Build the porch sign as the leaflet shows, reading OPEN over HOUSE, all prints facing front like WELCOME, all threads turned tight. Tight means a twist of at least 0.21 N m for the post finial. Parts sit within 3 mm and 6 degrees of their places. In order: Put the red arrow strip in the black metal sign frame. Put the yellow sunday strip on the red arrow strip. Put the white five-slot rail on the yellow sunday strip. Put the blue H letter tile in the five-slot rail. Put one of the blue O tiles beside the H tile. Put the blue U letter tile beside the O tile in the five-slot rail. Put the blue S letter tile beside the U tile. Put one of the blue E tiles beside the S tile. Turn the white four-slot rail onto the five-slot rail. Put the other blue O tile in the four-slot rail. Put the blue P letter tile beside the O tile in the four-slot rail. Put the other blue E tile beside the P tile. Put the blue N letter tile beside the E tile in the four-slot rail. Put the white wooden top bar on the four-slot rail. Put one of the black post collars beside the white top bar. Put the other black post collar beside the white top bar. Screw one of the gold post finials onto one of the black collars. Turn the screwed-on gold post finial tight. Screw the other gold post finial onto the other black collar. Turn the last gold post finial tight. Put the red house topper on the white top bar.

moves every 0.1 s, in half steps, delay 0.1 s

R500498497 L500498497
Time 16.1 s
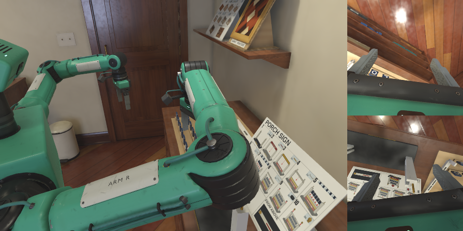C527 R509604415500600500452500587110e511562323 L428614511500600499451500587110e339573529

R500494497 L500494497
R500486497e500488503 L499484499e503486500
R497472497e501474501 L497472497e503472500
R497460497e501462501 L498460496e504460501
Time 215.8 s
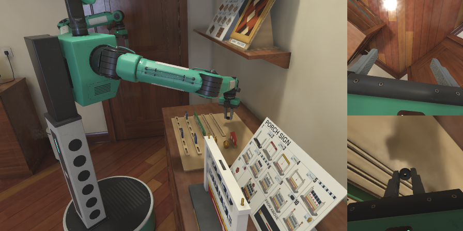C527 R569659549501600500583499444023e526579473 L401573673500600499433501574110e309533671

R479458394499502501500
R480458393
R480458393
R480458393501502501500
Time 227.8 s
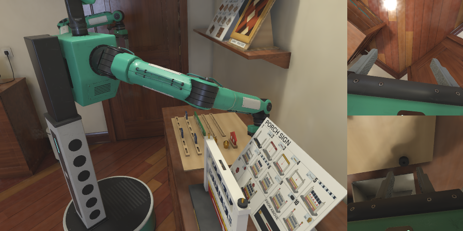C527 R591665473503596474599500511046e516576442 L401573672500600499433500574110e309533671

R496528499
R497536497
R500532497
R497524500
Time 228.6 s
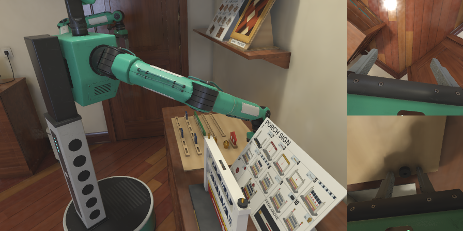C527 R590675473503596474599500511046e517580445 L401573672500600499433500574110e309533671

R499498499500500500460
R499498499500500500460
R497498500500500500460
hold
hold
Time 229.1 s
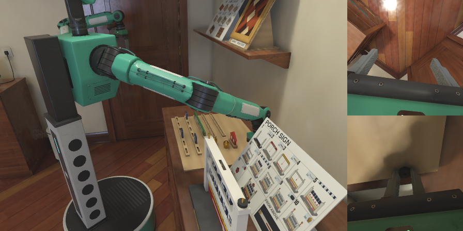C527 R590675473503596474599500511023e517580445 L401573672500600499433500574110e309533671

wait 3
R496484499
R489468497
R470454494
R453444491
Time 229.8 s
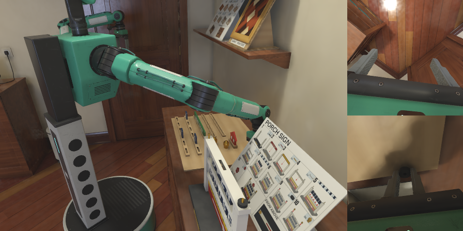C527 R590672472503596474599500511023e516579443 L401573672500600499433500574110e309533671

R437432487
R427422486
R423418488
R423416488
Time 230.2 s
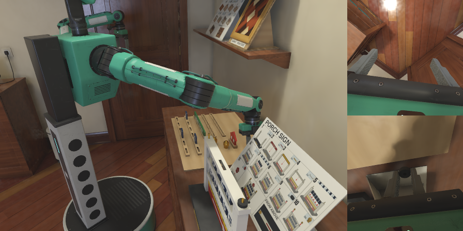C527 R578659470504596474599499512023e510569430 L401573672500600499433500574110e309533671

R427412486
R430412481
R437412468
R442416453
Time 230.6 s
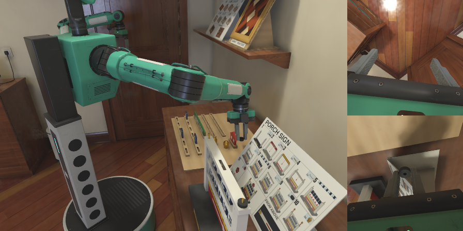C527 R563641467504596474599499512023e501558417 L401573672500600499433500574110e309533671

R443422441
R442428434
R442430431e420454451
R440432429e415460456
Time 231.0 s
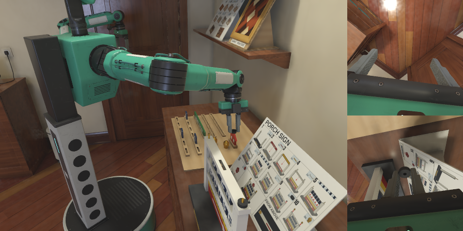C527 R551625456504596474599499512023e486546406 L401573672500600499433500574110e309533671

R437436432e411460460
R436436431e409458466
R435436432e404462470
R433438434
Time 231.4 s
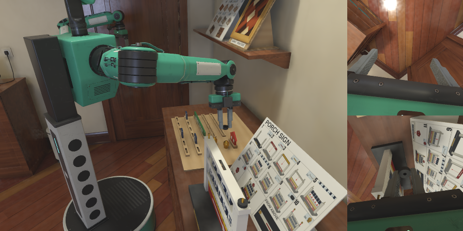C527 R539611441504596474599499512023e467537397 L401573672500600499433500574110e309533671

R436444439
R442450445
R455466457
R468482470e455494496
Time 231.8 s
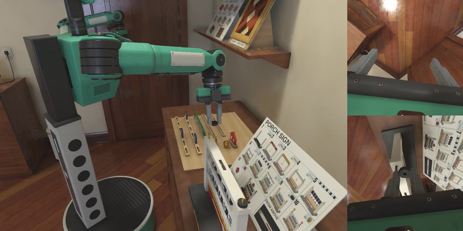C527 R525599428504596474599500512023e447530393 L401573672500600499433500574110e309533671

R484504485
R494518494
R499516499
hold
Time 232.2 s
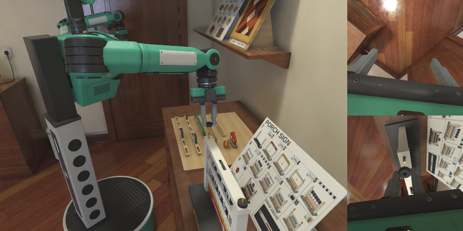C527 R521599424503596474599500512023e441529392 L401573672500600499433501574110e309533671

hold
hold
R497502500
R499506499
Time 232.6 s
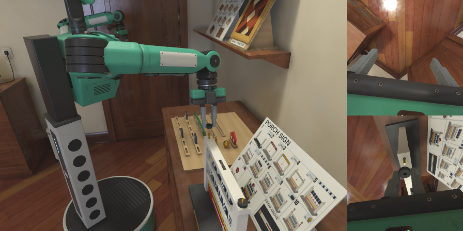C527 R521600424503596474599500511023e441529392 L401573672500600499433500574110e309533671

R499510499
R499510499
R497510500
R497510500
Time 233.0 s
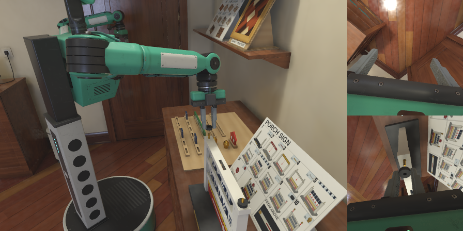C527 R521602424503596474599500511023e442529392 L401573672500600499433500574110e309533671

R499510499
R499510499
R497510500
R497510500
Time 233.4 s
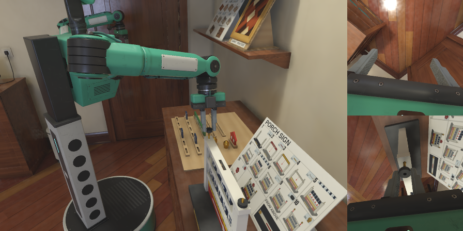C527 R522604424503596473599500512023e442530393 L401573672500600499433500574110e309533671

R499510499
R499510499
R499510499
R497510500
